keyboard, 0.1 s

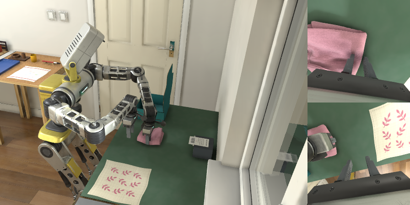R -83 972 1303, 0 100 1, -28 1 -96, 41. L 19 1099 1403, 0 100 0, -26 0 -96, 27. Base. Camera 1124, 2 51 86, 100 -5 0

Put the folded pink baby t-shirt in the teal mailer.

L> f2
